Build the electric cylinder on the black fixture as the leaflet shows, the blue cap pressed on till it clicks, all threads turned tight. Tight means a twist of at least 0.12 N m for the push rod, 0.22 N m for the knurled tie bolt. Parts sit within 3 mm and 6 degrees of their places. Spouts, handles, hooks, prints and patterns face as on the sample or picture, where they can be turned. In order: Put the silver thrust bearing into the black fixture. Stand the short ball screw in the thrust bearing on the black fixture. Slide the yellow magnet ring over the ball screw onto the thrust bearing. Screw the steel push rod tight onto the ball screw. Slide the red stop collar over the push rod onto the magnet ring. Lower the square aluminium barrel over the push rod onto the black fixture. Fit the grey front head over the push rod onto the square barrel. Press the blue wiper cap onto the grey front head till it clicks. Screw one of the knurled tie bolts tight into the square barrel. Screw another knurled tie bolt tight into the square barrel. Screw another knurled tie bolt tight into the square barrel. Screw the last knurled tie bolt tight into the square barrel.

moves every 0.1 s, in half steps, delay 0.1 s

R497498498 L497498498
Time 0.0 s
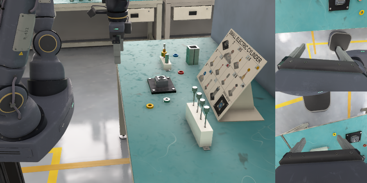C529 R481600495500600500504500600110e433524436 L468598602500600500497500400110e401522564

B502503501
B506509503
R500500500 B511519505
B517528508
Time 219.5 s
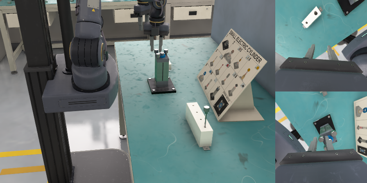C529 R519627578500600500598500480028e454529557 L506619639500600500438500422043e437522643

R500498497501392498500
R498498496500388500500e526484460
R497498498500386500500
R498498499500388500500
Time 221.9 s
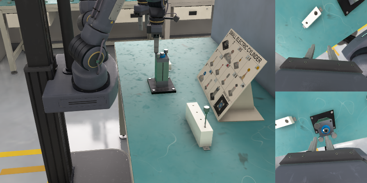C529 R519627578500600500494500400028e489527518 L506619639500600500438500422043e437522643

R498498499500388500500
R498500499500396500483
R500500497500432500500
R500500497500472500500
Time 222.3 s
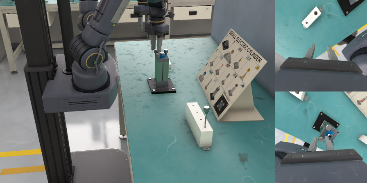C529 R519627578500600500568499426028e494530514 L506619639500600500438500422043e437523643

hold
R500498497
hold
R498498499500500500492
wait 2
R498498499501548498500
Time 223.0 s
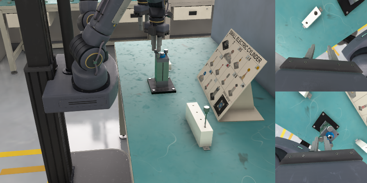C529 R519627578500600500577500436018e495530514 L506619639500600500438500422043e437523643

R497498498501594498500
R498498499500612500500
R498498499500610500500e475486521
R498498499500612500500
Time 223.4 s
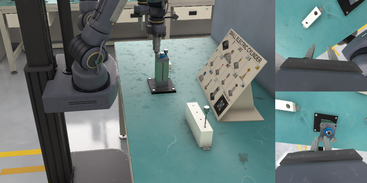C529 R519627578500600500522500402018e491529516 L506619639500600500438500422043e437523643

R500498497500610500500
R500498497501612498500
R500498497501612498500
R500498497500612500500
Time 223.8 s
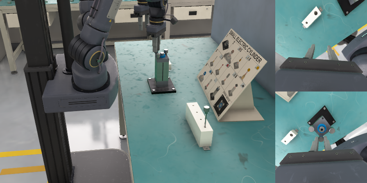C529 R519627578500600500443500418018e486526520 L506619639500600500438500422043e437523643

R500498497500612500500e473490525
R500498497500610497500
R500498497498610499500
R500498497500612500500
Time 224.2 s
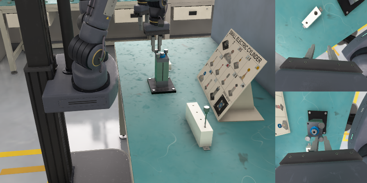C529 R519627578500600500403500476018e481524525 L506619639500600500438500422043e437522643

R500498497501612498500
R500498497500612500500
R500498497500612500500
R500498497500610500500e470498532
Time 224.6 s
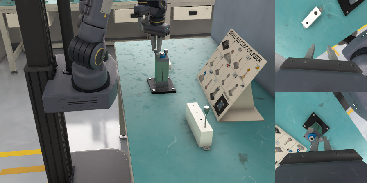C529 R519627578500600500424500565018e476523530 L506619639500600500438500422043e437522643

R498498496500610500500
R498498496500612500500
R498498496500612500500
R498498496500612500500
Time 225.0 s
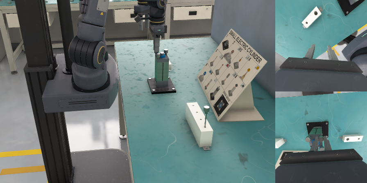C529 R519627578500600500496500600018e470523537 L506619639500600500438500422043e437522643

R498498496500612500500
R498498496500610500500e465510542
R498498496500610500500
R498498496498612499500
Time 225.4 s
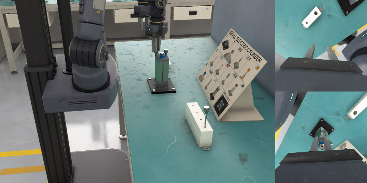C529 R519627578500600500571500571018e463524544 L506619639500600500438500422043e437522643

R498498496498614499500
R498498496500610500500
R498498496500604500510
R498498496498568499500
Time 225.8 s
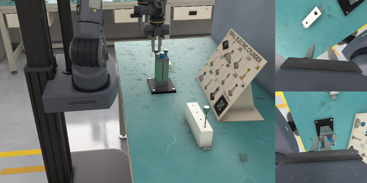C529 R519627578500600500600500495018e457528553 L506619639500600500438500422043e437522643

R498498496498520499500
R498498496500462500500
R498498496500416500500
R498498499498396499500
